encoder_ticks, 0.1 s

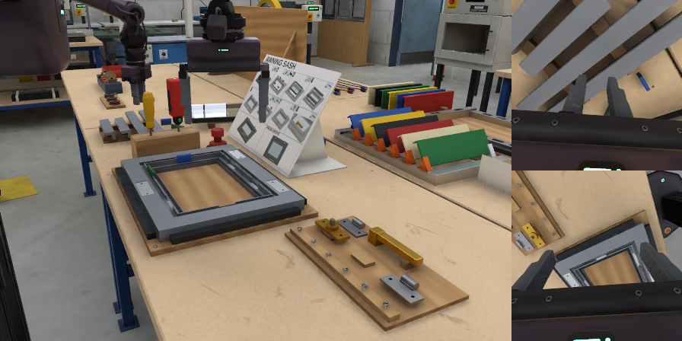R joints 133 58 -129 129 -75 15 81, 377 -242 267, 0 0 -100, -96 26 0, 110. L joints 88 98 -109 83 -69 3 37, 302 623 112, 0 0 -100, 63 78 0, 26. Torso joints 854. Base. Camera 197 -923 452, 30 88 -37, 95 -32 0
3559,2709,577,3517,1190,2223,2966,110,3049,3162,804,2989,1267,2079,2464,26,854,0,0,2048

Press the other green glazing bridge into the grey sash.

3561,2712,578,3521,1188,2222,2968,110,3050,3167,805,2993,1268,2078,2463,26,854,18,5,1995
